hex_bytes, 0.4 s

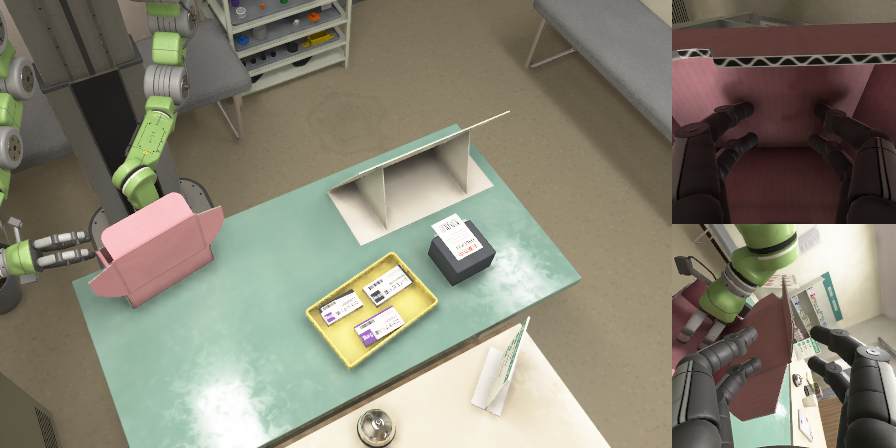R -502 1180 676, 94 9 32, 22 -89 -40, 52, tips 19 -34 147, 18 34 147, -18 34 146, -18 -34 147. L -377 1392 774, 15 96 -23, 82 1 57, 59, tips 18 37 147, 18 -38 147, -18 -37 147, -18 36 146. Base. Camera 2266, 2 85 53, 100 -3 0

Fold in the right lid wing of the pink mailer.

61F8256707A76CCC8396D8008008008008008008008008008008008008027FA7FF800800800A697FD7EA7F98008107FF800800800800800800800800800
